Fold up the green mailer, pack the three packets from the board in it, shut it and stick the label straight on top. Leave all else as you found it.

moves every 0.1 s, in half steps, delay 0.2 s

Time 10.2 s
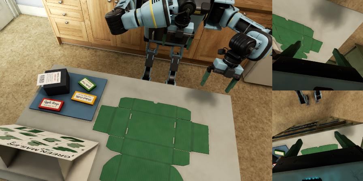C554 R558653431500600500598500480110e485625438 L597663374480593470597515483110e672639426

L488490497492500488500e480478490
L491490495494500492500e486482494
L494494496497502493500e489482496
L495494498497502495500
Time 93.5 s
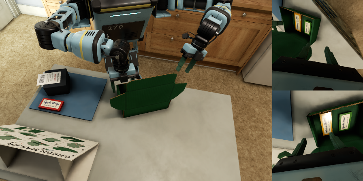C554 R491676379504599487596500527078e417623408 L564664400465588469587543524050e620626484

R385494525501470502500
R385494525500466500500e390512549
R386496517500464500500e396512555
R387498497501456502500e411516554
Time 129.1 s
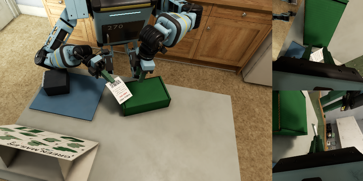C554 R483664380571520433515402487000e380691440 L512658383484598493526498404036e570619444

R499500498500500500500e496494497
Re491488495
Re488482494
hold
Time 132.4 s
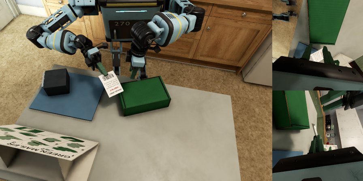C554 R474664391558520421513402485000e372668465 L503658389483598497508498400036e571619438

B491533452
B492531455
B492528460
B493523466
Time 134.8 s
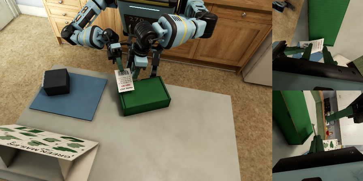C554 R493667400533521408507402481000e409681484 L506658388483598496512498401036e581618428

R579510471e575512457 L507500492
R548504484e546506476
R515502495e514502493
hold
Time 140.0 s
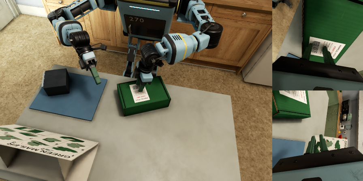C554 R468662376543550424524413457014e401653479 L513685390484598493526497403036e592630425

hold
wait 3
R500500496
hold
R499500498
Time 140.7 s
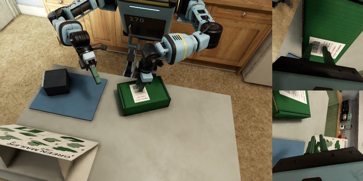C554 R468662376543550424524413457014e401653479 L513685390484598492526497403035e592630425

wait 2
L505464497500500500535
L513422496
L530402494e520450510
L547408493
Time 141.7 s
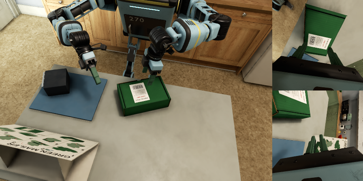C554 R468662376543550424524413457014e401653479 L523662388484598492526497403070e598620428

L500500500502500499500
hold
hold
R500500500500500500540
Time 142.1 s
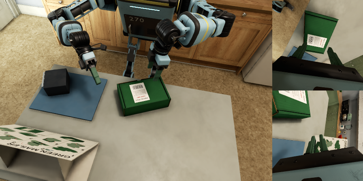C554 R468662376543550424524413457014e401653479 L527655387484598493526497403070e600618429

R500500500500500500540
R500500500500500500540
R500500500500500500534
hold
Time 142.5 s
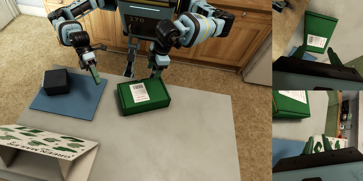C554 R468662376543550424524413457037e401653479 L527655387484598493526497403070e600618429

hold
hold
hold
hold
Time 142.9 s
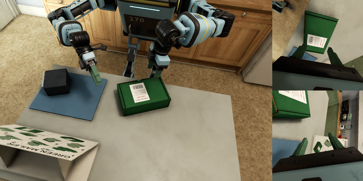C554 R468662376543550424524413457071e401653479 L527655387484598493526497403070e600618429

hold
hold
hold
hold
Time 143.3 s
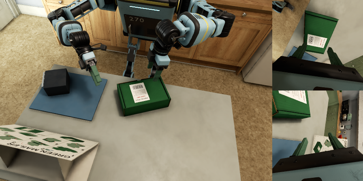C554 R468662376543550424524413457071e401653479 L526655387484598493526497403070e600618429

hold
hold
hold
hold
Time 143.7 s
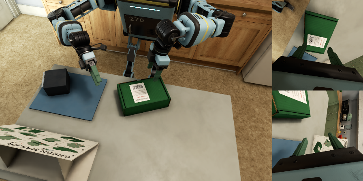C554 R468662376543550424524413457071e401653479 L526655387484598493526497403070e600618429

done
